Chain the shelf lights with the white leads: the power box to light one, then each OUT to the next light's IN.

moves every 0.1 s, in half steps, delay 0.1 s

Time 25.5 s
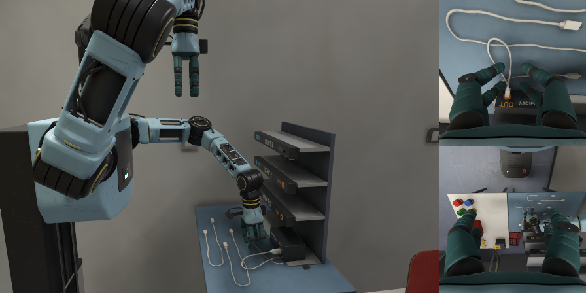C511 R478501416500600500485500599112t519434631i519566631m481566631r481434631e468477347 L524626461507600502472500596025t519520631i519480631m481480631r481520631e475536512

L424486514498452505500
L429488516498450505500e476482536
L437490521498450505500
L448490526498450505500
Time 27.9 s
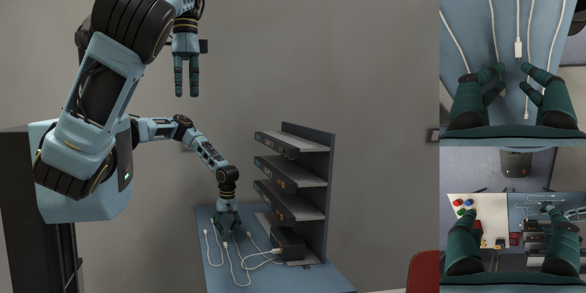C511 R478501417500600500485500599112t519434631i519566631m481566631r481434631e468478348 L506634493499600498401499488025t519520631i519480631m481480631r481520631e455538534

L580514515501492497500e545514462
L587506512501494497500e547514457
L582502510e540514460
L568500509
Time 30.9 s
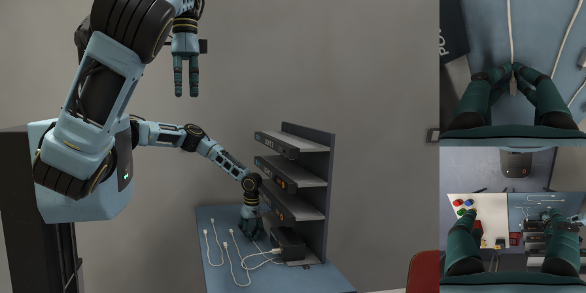C511 R478501416500600500485500599112t519434631i519566631m481566631r481434631e468478348 L529641497501600498402500479000t519505632i519493632m481489631r481514631e468546521

Li500534477
L492496497t500478487r500469482
L486484497501504502500
L480470498503510501500
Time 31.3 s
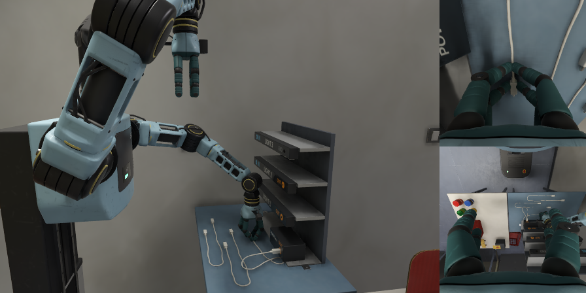C511 R478501416500600500485500599112t519434631i519566631m481566631r481434631e468478348 L529641497501600498402500479000t519504631i519493632m481490631r481513631e467545521

L471454499503516501500
L464452502503522501500e483464527
L460460508503528501500
L457468516503534501500
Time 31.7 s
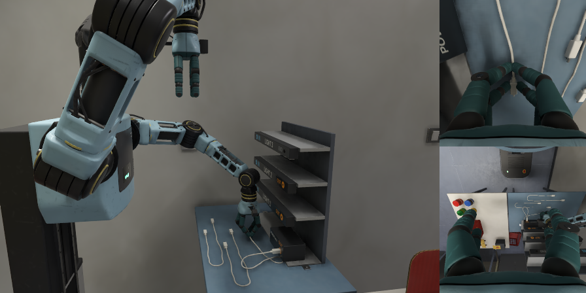C511 R478501416500600500485500599112t519434631i519566631m481566631r481434631e468478348 L525634497500600500401500488000t519504631i519493632m481490631r481513631e464540526

L453474522503540501500
L450474525501544502500
L447474528500546500500
L449474529500548500500
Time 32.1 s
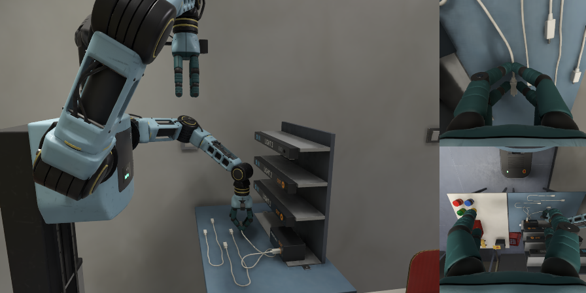C511 R478501416500600500485500599112t519434631i519566631m481566631r481434631e468478348 L518631500500600501400500507000t519504631i519493632m481490631r481513631e459537531

L453474532502548499500
L457472533503548501500
L465470536503548501500e458480524
L472470537503548501500
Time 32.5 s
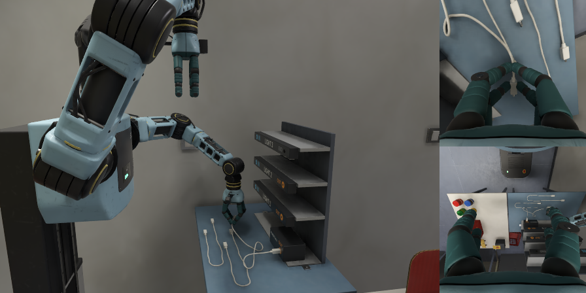C511 R478501417500600500485500599112t519434631i519566631m481566631r481434631e468478348 L510626506501600501407500537000t519504631i519493632m481490631r481513631e449534538

L478468541502548499500
L485466543502548499500
L493464546502548499500
L500462548502548499500
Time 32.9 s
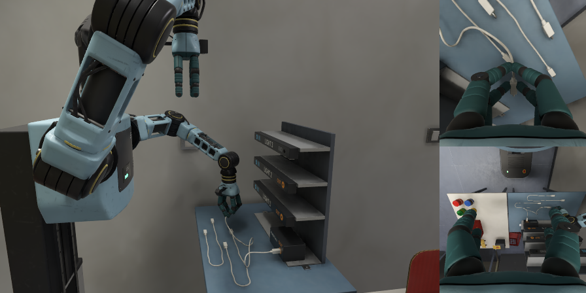C511 R478501417500600500485500599112t519434631i519566631m481566631r481434631e468477347 L507622512502600502418500558000t519504631i519493632m481490631r481513631e444532541

L503462550502548499500
L509462553502548499500
L509462553502548499500
L509462553502548499500
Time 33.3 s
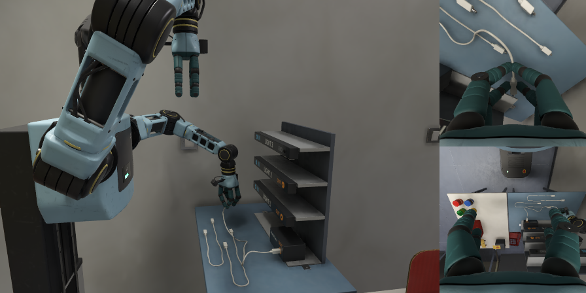C511 R478501417500600500485500599112t519434631i519566631m481566631r481434631e468477347 L508615522503600501439501580000t519504631i519493632m481490631r481513631e438531543

L511460554502548499500
L511462552502548499500
L511464552502546499500
L513466547501542497500
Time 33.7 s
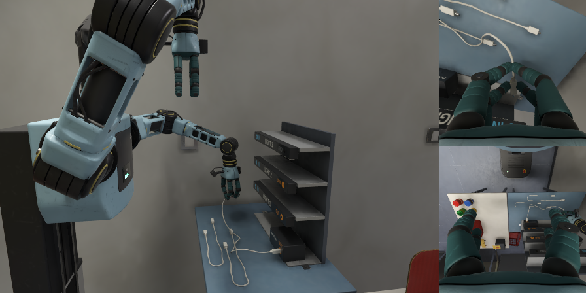C511 R478501417500600500485500599112t519434631i519566631m481566631r481434631e468477347 L510610529504600501460500592000t519504631i519493632m481490631r481513631e436531544

L517470541501536497500
L529476534501530497500e520486492
L545484525502524499500e545490484
L553490519502518499500e552492479
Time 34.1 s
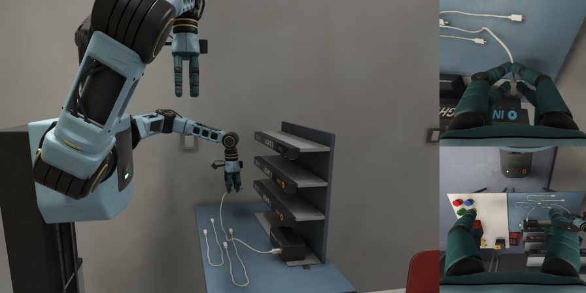C511 R478501417500600500485500599112t519434631i519566631m481566631r481434631e468478347 L513605537505600500480501598000t519504631i519493632m481490631r481513631e436530544

L550494512e554498478
L542496507502506499500
L529496503502504499500
L518498501
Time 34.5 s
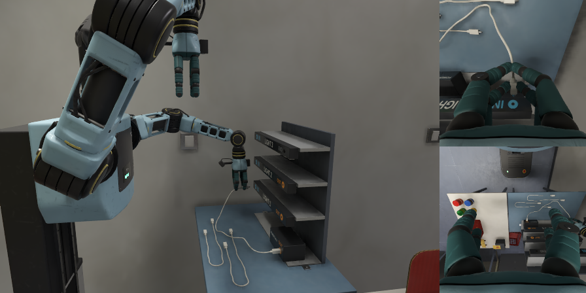C511 R478501417500600500485500599112t519434631i519566631m481566631r481434631e468477347 L522604540504600500488500599000t519504631i519493632m481490631r481513631e445529540

L511498500
L508498499
hold
hold
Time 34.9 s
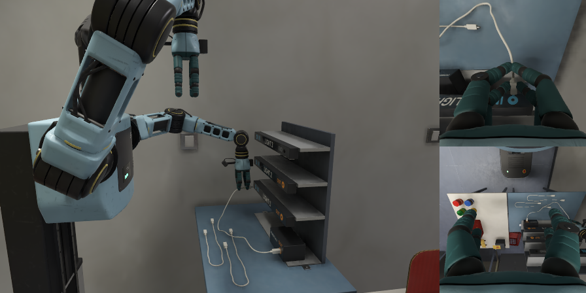C511 R477501417500600500485500599112t519434631i519566631m481566631r481434631e468477347 L524604540505600500489500599000t519504631i519493632m481490631r481513631e447529539

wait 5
L498496496
hold
hold
L497498497
hold
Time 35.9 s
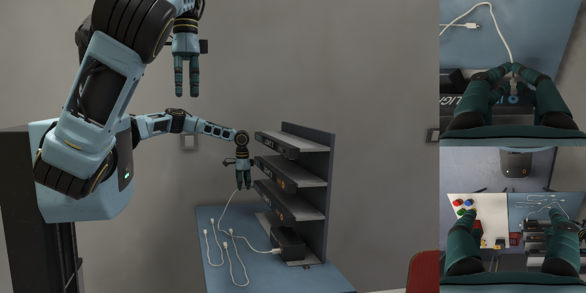C511 R478501417500600500485500599112t519434631i519566631m481566631r481434631e468477347 L524604540505600501489500599000t519504631i519493632m481490631r481513631e447529539

L500498496
L508498494
L513496495
L516496496
L514496498
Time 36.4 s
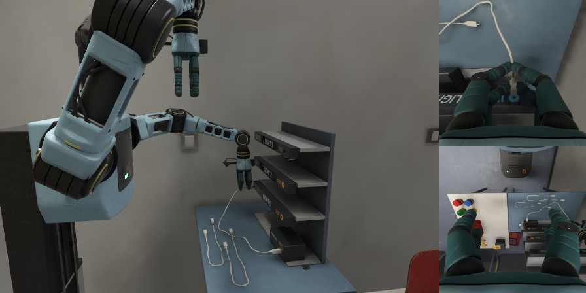C511 R478501417500600500485500599112t519434631i519566631m481566631r481434631e468477347 L526604540505600501489500599000t519504631i519493632m481490631r481513631e448530538

L511494500
L510494498
L512494497
L514496498
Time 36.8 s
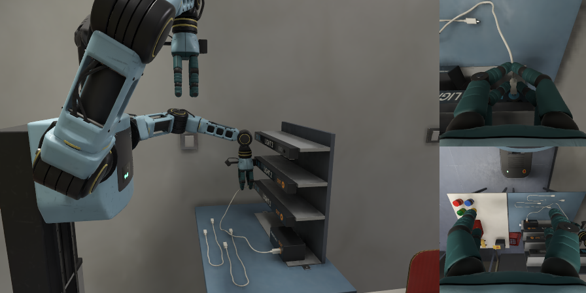C511 R477501417500600500485500599112t519434631i519566631m481566631r481434631e468477347 L527603540504600500489500599000t519504631i519493632m481490631r481513631e451530537

L517498499
L520498501
L522498500
L522498500
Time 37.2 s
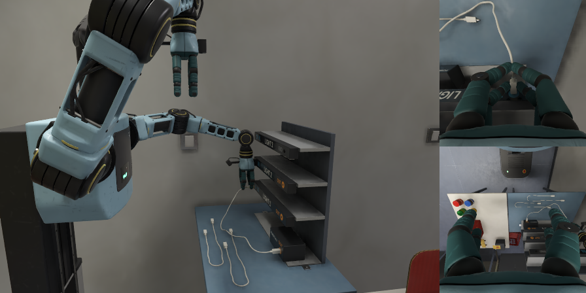C511 R477501416500600500485500599112t519434631i519566631m481566631r481434631e468478348 L528603540504600501489500599000t519504631i519493632m481490631r481513631e453530535

L520498501
L510498498
L500498496
L496498495
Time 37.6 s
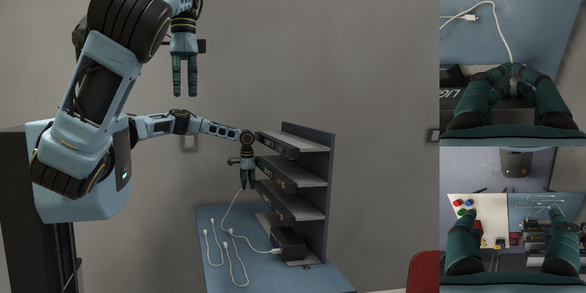C511 R477501416500600500485500599112t519434631i519566631m481566631r481434631e468478348 L529603540504600501489500599000t519504631i519493632m481490631r481513631e454531535

L494498496
hold
hold
L496498495
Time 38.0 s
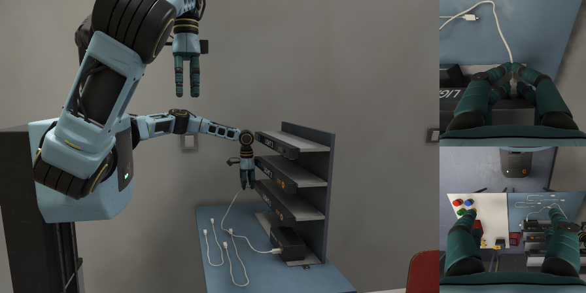C511 R478501417500600500485500599112t519434631i519566631m481566631r481434631e468478347 L529603540505600501489500599000t519504631i519493632m481491631r481513631e452530536

L496498495499500498500
hold
hold
hold
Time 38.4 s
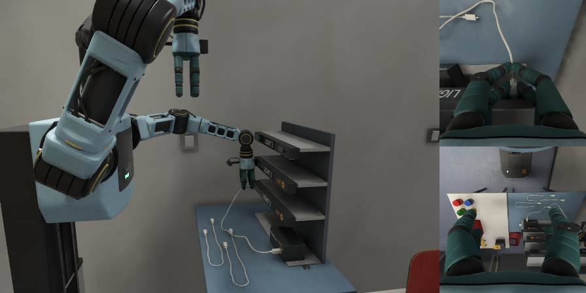C511 R478501417500600500485500599112t519434631i519566631m481566631r481434631e468477347 L529603540505600500489500599000t519504631i519493632m481491631r481513631e451530537

Lt500480488i500533478m500529482r500470483
L498498496t500490493i500521487m500519489r500480490
Lt500506498i500500496m500501497r500496497
Lt500515500i500488499m500490500r500506500
Lt500516501i500485500m500489500r500507500
Li500487501m500489501r500507500
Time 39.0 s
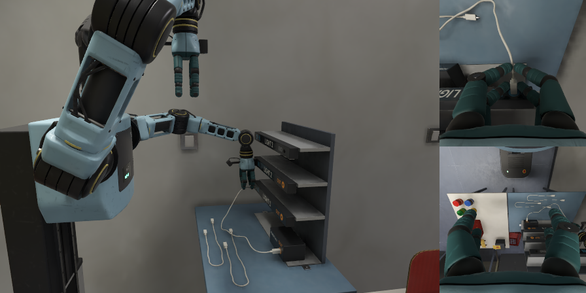C511 R478501417500600500485500599112t519434631i519566631m481566631r481434631e468477347 L529603540505600500489500599014t519516631i519486631m481484631r481517631e451530537

Lt500505500i500494500m500495500r500504500
Li500498500m500499500r500501500
L492494497t500499500
L483484496
L466472492501498497500
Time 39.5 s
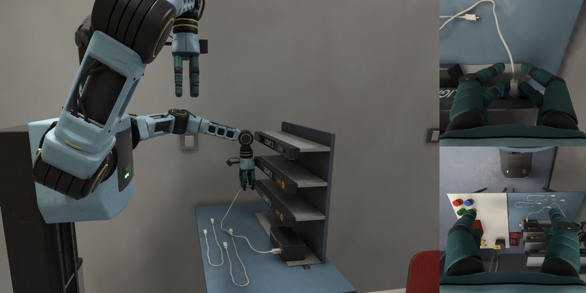C511 R478501417500600500485500599112t519434631i519566631m481566631r481434631e468477347 L528603540505600500489500599024t519521631i519480631m481479631r481521631e450530537

L452462487500496496500e446480527
L441460479500492496500
L442468470501486497500
L444480458500478500500
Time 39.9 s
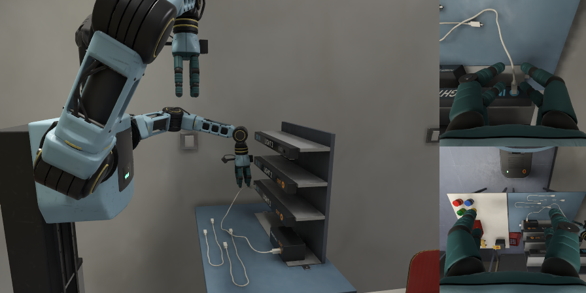C511 R478501417500600500485500599112t519434631i519566631m481566631r481434631e468477347 L523598539508600501487500599024t519520631i519480631m481480631r481521631e443528541

L447492446499470503500
L445498436497464503500
L442502429498458505500
L443504424498454505500
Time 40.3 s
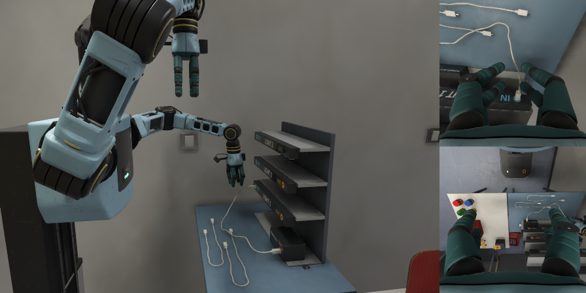C511 R478501417500600500485500599112t519434631i519566631m481566631r481434631e468477347 L513597530507600502470500595024t519520631i519480631m481480631r481521631e435528544

L446506423498452505500
L454512420498452505500
L465516419497452503500e515492494
L476522417497452503500e529492490
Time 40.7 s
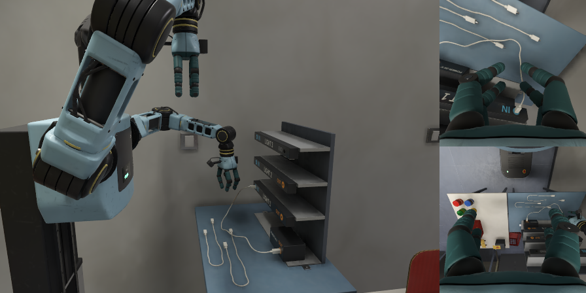C511 R477501417500600500485500599112t519434631i519566631m481566631r481434631e468478348 L505598518504600503446500584024t519520631i519480631m481480631r481521631e433528544

L487528417497452503500e541490485
L496532417497450503500
L505538418496450502500
L510540418498452501500
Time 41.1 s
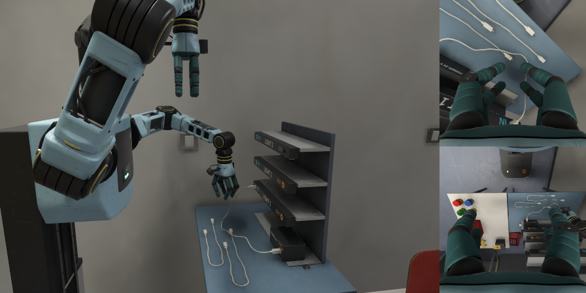C511 R478501417500600500485500599112t519434631i519566631m481566631r481434631e468478348 L503603505502600503425499566024t519520631i519480631m481480631r481521631e441527541

L513542417497452499500
L515542416497452499500
L518542417497452499500
L518542419498452501500
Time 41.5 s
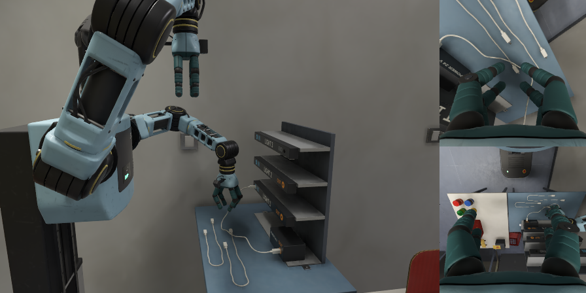C511 R478501417500600500485500599112t519434631i519566631m481566631r481434631e468478348 L505609493501600502412500547024t519520631i519480631m481480631r481521631e449527537

L518544419498452501500e566514451
L518544419497452499500e563514448
L518542419497452499500
L516542424497454499500
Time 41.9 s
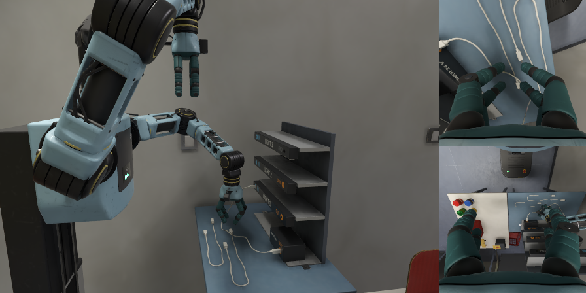C511 R478501416500600500485500599112t519434631i519566631m481566631r481434631e468478348 L509616480499600502402499522024t519520631i519480631m481480631r481521631e460530530

L515538431497456499500
L514542440497462499500
L513548452497470497500
L512552465497478497500
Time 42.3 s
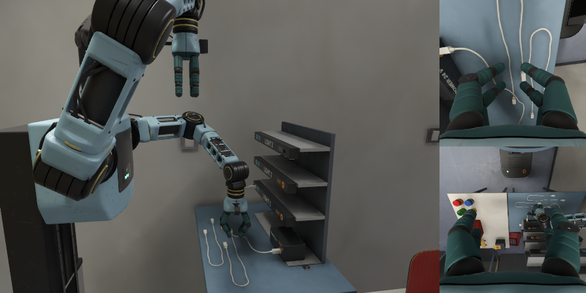C511 R478501416500600500485500599112t519434631i519566631m481566631r481434631e468478348 L512624468499600501400499495024t519520631i519480631m481480631r481521631e470535520

L508548477497486497500
L507540486497492499500
L503530492497494499500
L502520495
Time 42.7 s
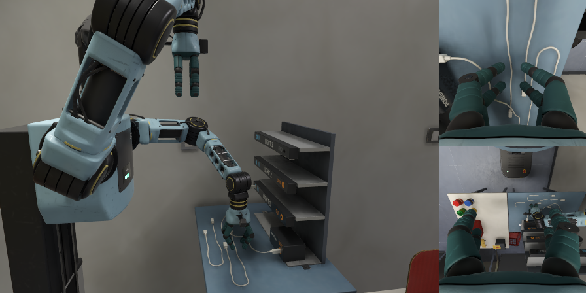C511 R478501416500600500485500599112t519434631i519566631m481566631r481434631e468478348 L514632464500600499401500486024t519520631i519480631m481480631r481521631e472539516

L501512497
L499508498
hold
hold
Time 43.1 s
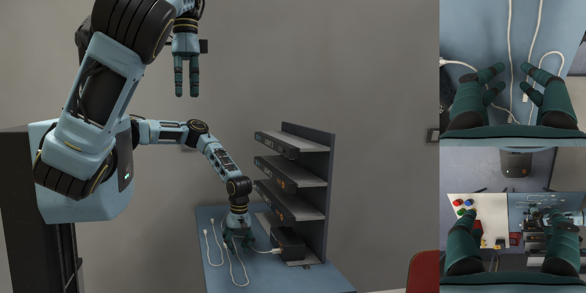C511 R478501416500600500485500599112t519434631i519566631m481566631r481434631e468478348 L514634464500600498401500485024t519520631i519480631m481480631r481521631e472541516

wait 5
L500498500
hold
hold
hold
L498514501e505502491
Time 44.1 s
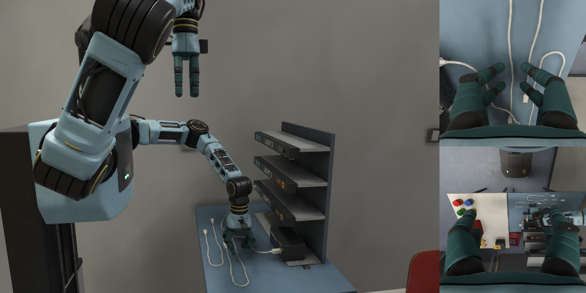C511 R478501416500600500485500599112t519434631i519566631m481566631r481434631e468478348 L514634464500600498401500485024t519520631i519480631m481480631r481521631e472541516

L500528500502500499500t500495500i500505500m500504500r500496500
L501538502503500501500
L502538499t500495500m500504500r500496500
L500528500t500495500i500505500m500504500r500496500
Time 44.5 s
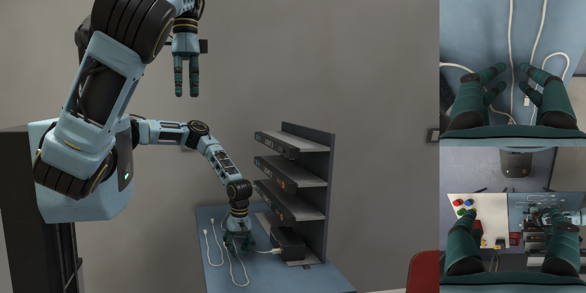C511 R478501416500600500485500599112t519434631i519566631m481566631r481434631e468477348 L515638464500600499401500485016t519516631i519483631m481483631r481518631e473543514

L500514500502500499500t500495500i500505500m500504500r500496500
Lt500495500i500505500m500504500r500496500
Lt500495500i500505500m500504500r500496500
Lt500495500i500505500m500504500r500496500
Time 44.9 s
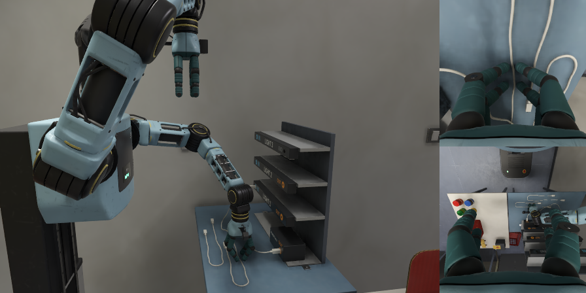C511 R478501416500600500485500599112t519434631i519566631m481566631r481434631e468477347 L515641464500600500401500485007t519511631i519488631m481486631r481514631e474544513

Lt500495500i500505500m500504500r500496500
Lt500496500i500505500m500504500r500496500
L497500499i500504500m500504500r500496500
L498498490t500494500i500505500m500504501r500496501
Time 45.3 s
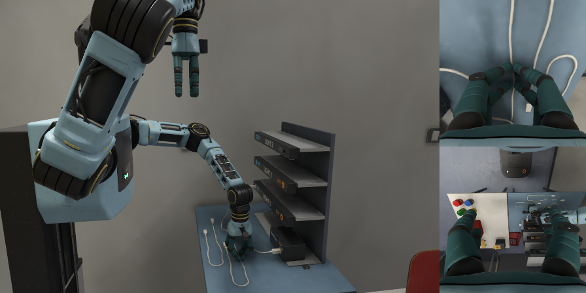C511 R478501416500600500485500599112t519434631i519566631m481566631r481434631e468477347 L515641464500600500401500485000t519506631i519492631m481491631r481509631e474544513

L501498480i500506499m500504500r500501500
L502496467i500507499m500499500
L504498457t500495497i500508497m500505498r500494498
L507498448t500490495i500515493m500511495r500487495
